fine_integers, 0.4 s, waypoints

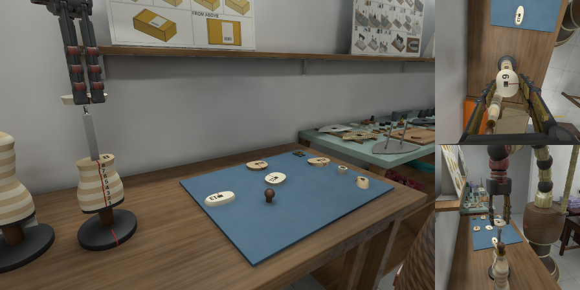R 616 427 309, 0 1 -100, -100 -7 0, 52. Camera 148 473 355, 76 -55 -34, -58 -81 1
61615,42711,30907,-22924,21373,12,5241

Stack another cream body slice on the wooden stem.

61702,43018,25641,-22912,21382,7,4817
